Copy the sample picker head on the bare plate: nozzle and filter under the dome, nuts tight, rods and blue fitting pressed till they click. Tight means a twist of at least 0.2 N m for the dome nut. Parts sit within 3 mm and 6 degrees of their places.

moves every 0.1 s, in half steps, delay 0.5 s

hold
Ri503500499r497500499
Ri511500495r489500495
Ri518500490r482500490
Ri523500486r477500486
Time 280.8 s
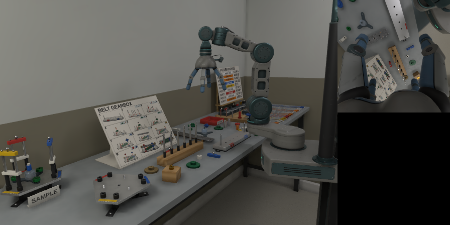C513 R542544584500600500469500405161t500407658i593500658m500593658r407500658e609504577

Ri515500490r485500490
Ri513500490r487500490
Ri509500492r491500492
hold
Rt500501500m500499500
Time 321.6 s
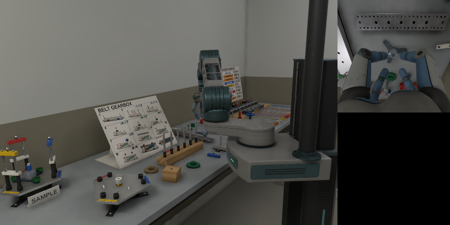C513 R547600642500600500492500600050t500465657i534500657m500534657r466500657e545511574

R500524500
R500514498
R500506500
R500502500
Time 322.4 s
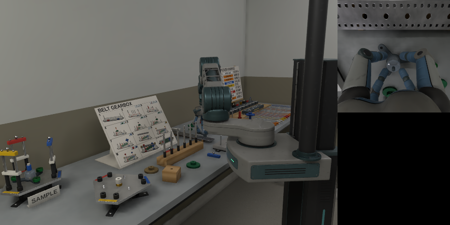C513 R547618642500600500492500600050t500465657i534500657m500534657r466500657e546518578

Rt500504500m500496500r505500500
Rt500504500i495500500m500496500r505500500
Rt500504500i495500500m500496500r505500500
Rt500504500m500496500r505500500
Rt500504500i495500500m500496500r505500500
Rt500504500i501500500m500496500r500500499
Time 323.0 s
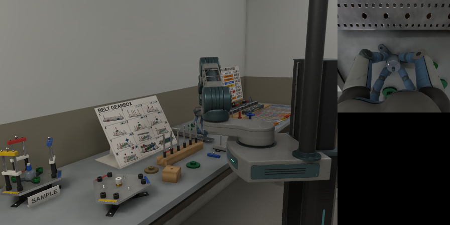C513 R547618642500600500492500600042t500469657i530500657m500531657r470500657e546518578

Rt500499500i501500500m500499500r500500499
Rt500504498i492500496m500494497r509500496
Rt500509496i485500494m500487494r516500494
Rt500513494i480500491m500482491r520500491
R500498500m500483492
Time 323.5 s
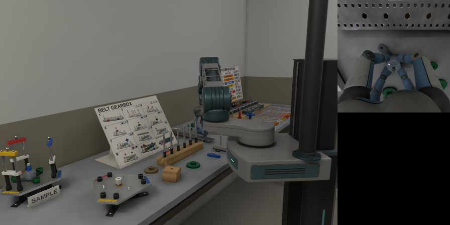C513 R547618642500600500492500600033t500474657i526500657m500526657r474500657e546518578

R500492500t500511495i482500492
R500480500
R500454500
R500430498
R499412496e498466476
R495406493500498500500e495466470
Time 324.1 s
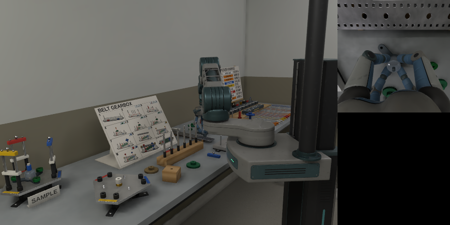C513 R547617642500600500492500600030t500475656i525500657m500524657r476500657e546518578

R482418476500496500500e488466461
R465442455498492500500
R449470431498490500500
R439486418500488500500
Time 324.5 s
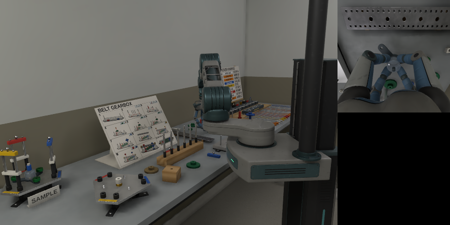C513 R547604642500600501492499600030t500475656i525500657m500524657r476500657e545512574

R434494411500486498500
R434496411498486498500
R434498411498486500500
R436498411498486500500
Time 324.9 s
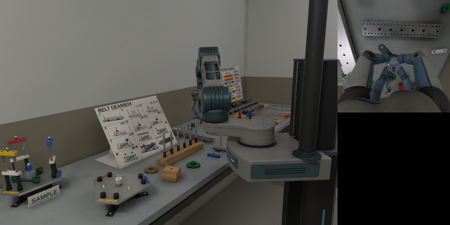C513 R540591633499600501487499599030t500475656i525500657m500524657r476500657e542504564

R433496409498486500500
R434496411498486500500
R434498411500486500500
R434500411500486498500
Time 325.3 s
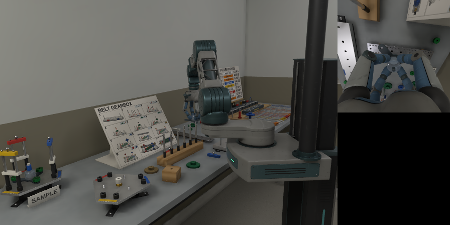C513 R526590614500600501477499597030t500475656i525500657m500524657r476500657e535498547

R432502411498486498500
R430502414498486500500
R432502413498486500500
R432502411500486500500
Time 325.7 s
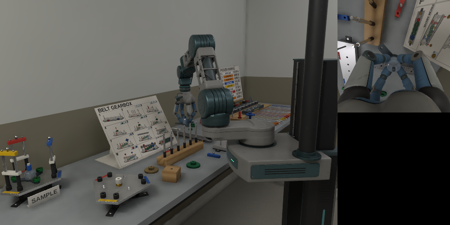C513 R513590595500600501467499594030t500475656i525500657m500524657r476500657e531493532

R430504412500486500500
R430502414500486500500
R432502413498486500500
R434502411498486500500
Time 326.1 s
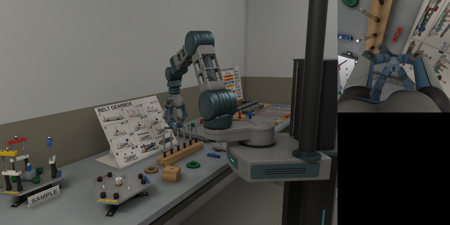C513 R498590576500600500457500590030t500475656i525500657m500524657r476500657e527491519

R439504408498486500500
R447502405500486502500
R458500399500486502500e500502445
R466500396500486500500e503502443
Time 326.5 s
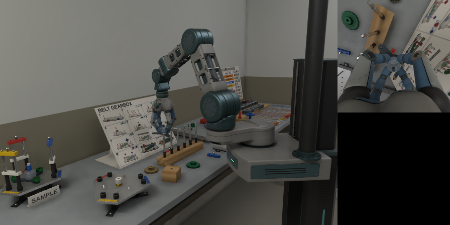C513 R483591557500600501448500586030t500475656i525500657m500524657r476500657e524490509

R469500393500486500500
R469500393498486500500
R469500393498486500500
R469500393500486500500
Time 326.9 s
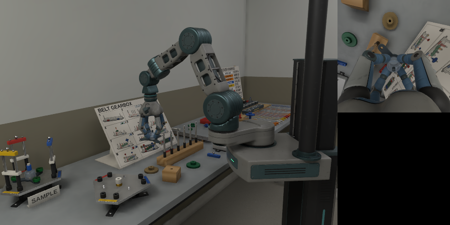C513 R472591537500600501440500580030t500475656i525500657m500524657r476500657e522490499

R469500393500486500500
R471500393498486500500
R471500393498486500500
R469500393500486502500
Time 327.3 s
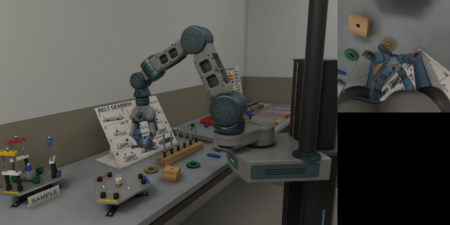C513 R466591514500600500432500573030t500475656i525500657m500524657r476500657e523490488

R469500391500486502500m499483492r518500492
R471500393498486500500
R472500399498488500500
R473500405500488500500
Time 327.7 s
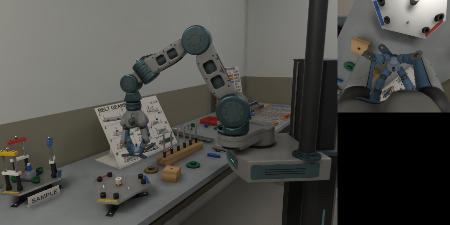C513 R460592491500600500425500566030t500475656i525500657m500524657r476500657e521491479

R479500426500490500500
R487500453498494500500
R493500481498498502500m499483492
Rm499483492
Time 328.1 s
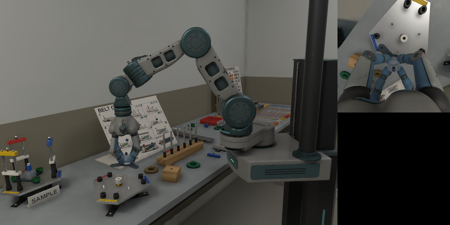C513 R453592469500600500419500558030t500475656i525500657m500524657r476500657e518494470

Rm499483492
R500498500m499483492
Rm499483492
R500502500m499483492
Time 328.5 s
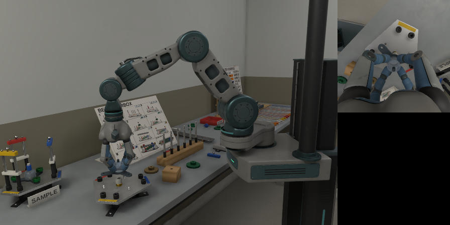C513 R450592457500600500416500554030t500475656i525500657m500524657r476500657e515496466

R498508502m499483492
R497520505m499483492e491512495
R497532505m499483492
R498538500m498483492
R498538500m498483492
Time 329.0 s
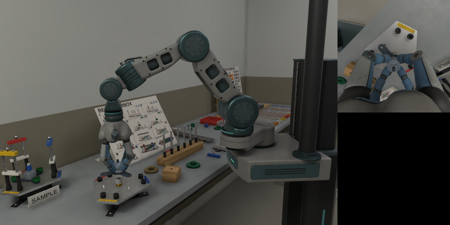C513 R450592457500600500416499554030t500475656i525500657m500524657r476500657e515496466

R500532502m498483492
R502524502m498482492
R500516500m498482492
R500510500m498483492
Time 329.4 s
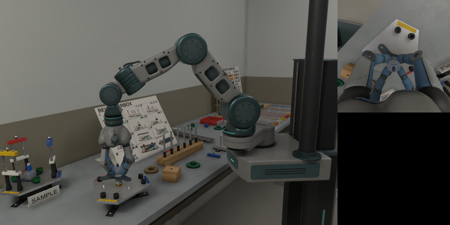C513 R450598458500600500416500554030t500475656i525500657m500524657r476500657e513499465

Rm498483492
Rm498483492
R500500500m498483492
Rm498483492
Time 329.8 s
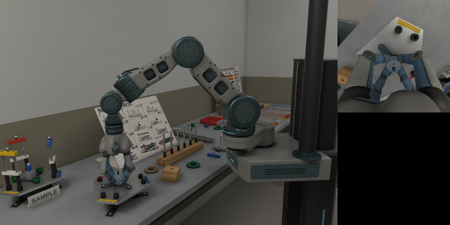C513 R450603458500600500416500554030t500475656i525500657m500524657r476500657e511501465

Rt500508497i486500494m499487494r514500494
Rt500503499i495500498m500495498r505500498
R500498500t500499500i501500500m500501500r499500500
Rt500497500i503500500m500503500r497500500
Rt500495500i505500500m500505500r495500500
Rt500494500i506500500m500506500r493500500
Rt500496500r495500500
hold
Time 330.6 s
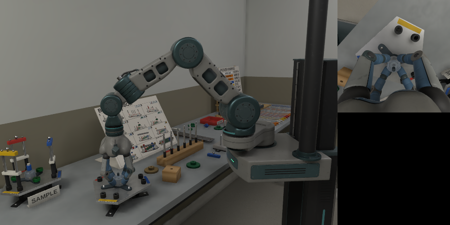C513 R450604458500600500416500554032t500474657i525500657m500525657r475500657e511501465

Ri501500500
hold
R500498500
R500488500
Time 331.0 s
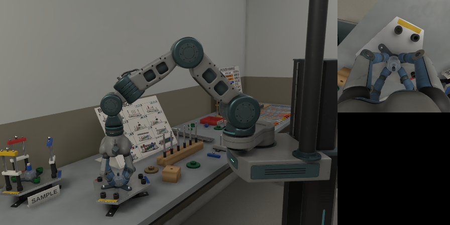C513 R449604458500600500416500554043t500469657i531500657m500530657r469500657e511501465

R500476502
R503456508
R505440517500498498500
R512440541500494498500
R520452566500492500500
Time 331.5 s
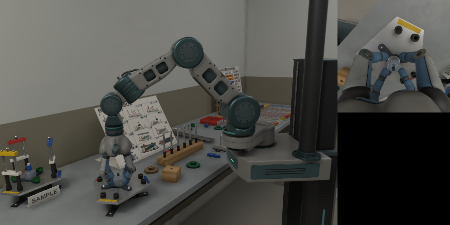C513 R449603458500600500416500554046t500468657i533500657m500532657r468500657e511501465

R528470589500490500500
R532480600500488498500
R533486606500486498500
R533486606500486498500
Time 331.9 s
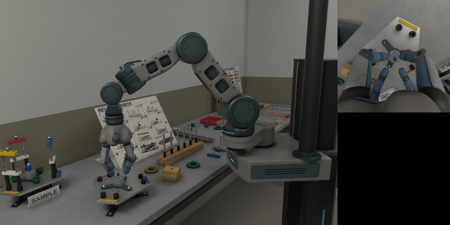C513 R451592462500600500415500552046t500468657i533500657m500532657r468500657e516496467

R533486606500486500500
R533486606502486500500
R533486606502488498500
R532486604502488498500e509496533
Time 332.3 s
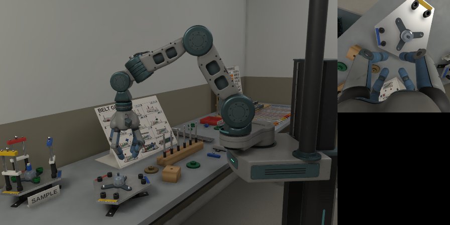C513 R457587482500600500411500545046t500468657i533500657m500532657r468500657e522491476

R533486606500488500500e507498533
R535488606500486500500
R535492608502486500500
R535496606502486498500
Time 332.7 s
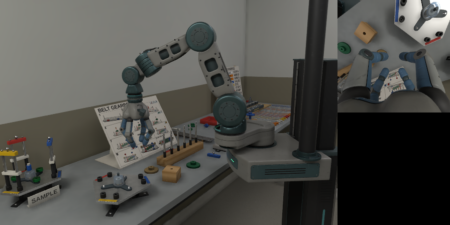C513 R464584505500600500406500535046t500468657i533500657m500532657r468500657e526488485

R534496604500488498500
R536498606500488500500
R537500608502488500500
R535498606502486500500
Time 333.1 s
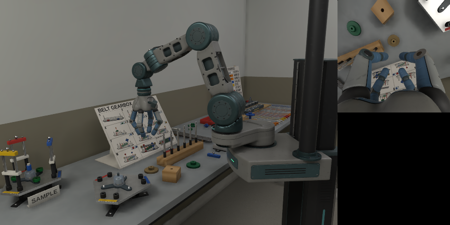C513 R471581528499600500403500526046t500468657i533500657m500532657r468500657e527487493

R535498606500486500500
R536500606500488500500
R536500606502488500500
R535498606502486500500
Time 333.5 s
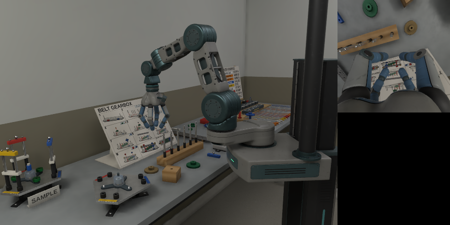C513 R479581550500600500401500516046t500468657i533500657m500532657r468500657e526488504

R536498606502486500500
R536500606500488500500
R536500606500488500500e499526575
R536498606502486500500
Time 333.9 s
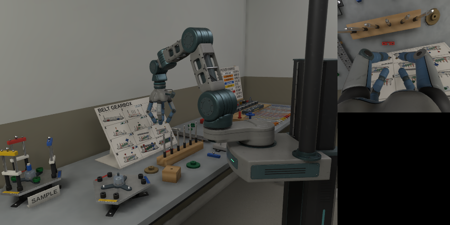C513 R486581573500600499400500506046t500468657i533500657m500532657r468500657e525490518

R536498606502486502500
R535500606502488502500
R530504605500488500500
R519508596500486500500
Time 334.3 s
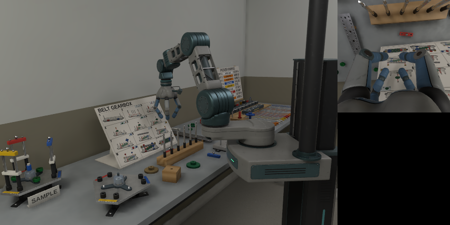C513 R493580595500600499400500496046t500468657i533500657m500532657r468500657e524494534

R492522582502486502500
R464538568502488502500
R441550554502488500500
R434554543502488500500
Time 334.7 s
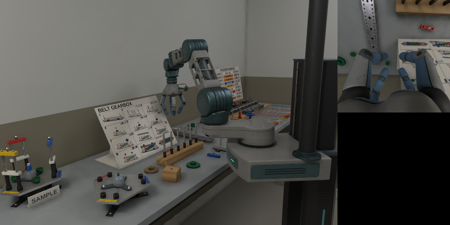C513 R501580618500600499401500486046t500468657i533500657m500532657r468500657e526500553

R444542529502490502500
R460526518
R479512509502498502500
hold
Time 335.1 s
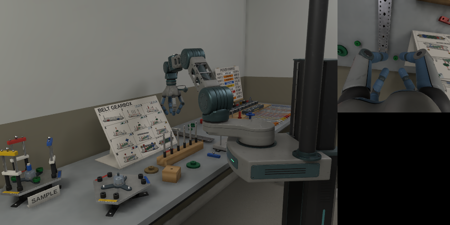C513 R495587633501600499403501477046t500468657i533500657m500532657r468500657e523511568

hold
R502500498
hold
hold
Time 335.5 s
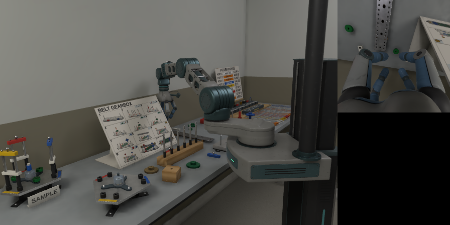C513 R486594638501600500404500472046t500468657i533500657m500532657r468500657e518519574

R498512498t500504500i495500500m500496500r505500500
R497530494
R495554491m500496500
R495572491i497500499m500497499r503500499
